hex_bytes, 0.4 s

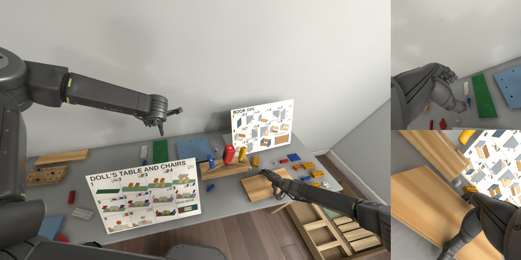R 390 767 302, 0 100 0, -26 0 97, 81, tips 13 -31 88, 17 110 90, 3 111 90, -11 111 88, -26 105 70. L -159 437 417, 0 100 1, 55 0 -83, 57, tips 13 -4 105, 18 -74 105, 3 -75 105, -11 -75 102, -24 -76 91. Base. Camera 1531, 0 73 68, 100 0 0

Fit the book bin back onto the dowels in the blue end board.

83761381A80F81186600080D8008018008008008008008008008008008008008007FC7FE7FF8008008004A5800800800800800800800800800800800800800800800800800800
